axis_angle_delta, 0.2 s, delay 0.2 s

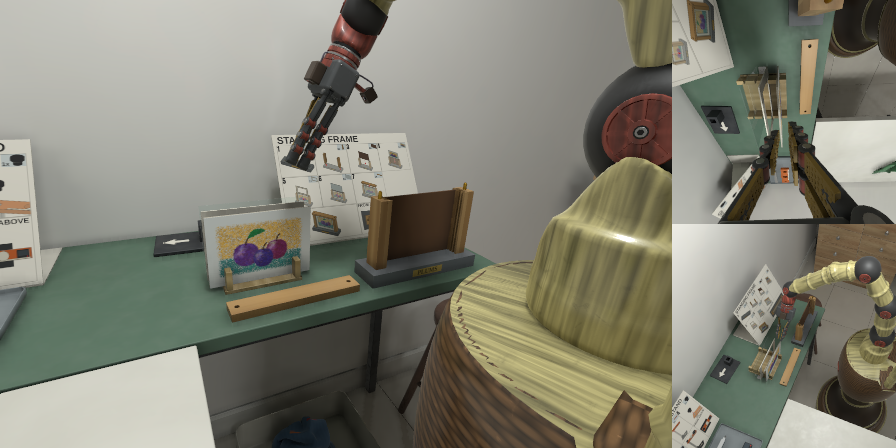R 554 -25 1044, 16 42 -89, -94 33 -2, 14. Base. Camera 16 414 1163, 66 -67 -35, -71 -71 3

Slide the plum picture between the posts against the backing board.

position: 3.1 5.9 -4.6; rotation: 0.10 -0.96 -0.28 0.5
base: 0.0 0.0 0.0
